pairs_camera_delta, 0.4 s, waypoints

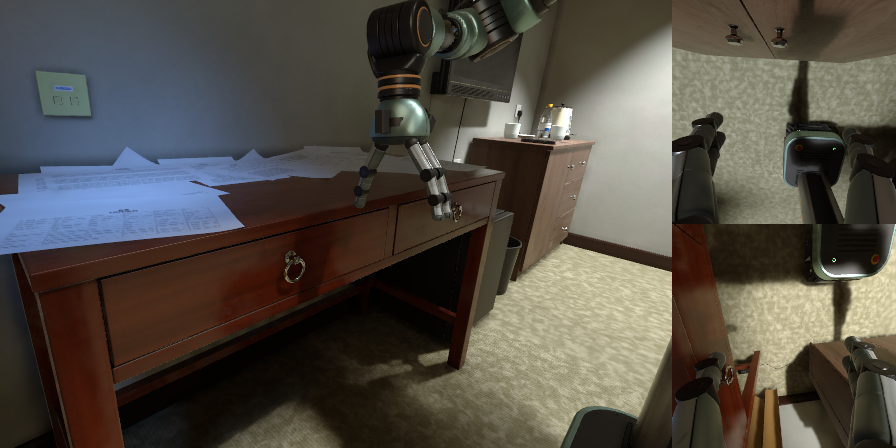R 92 -31 537, 2 97 22, 71 14 -69, 126, tips 0 -75 146, 12 73 147, -12 73 147. L 467 201 -33, -6 95 31, -71 -26 66, 126, tips 0 75 145, 12 -74 147, -12 -74 147. Camera 300, 6 -95 -31

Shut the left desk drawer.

done
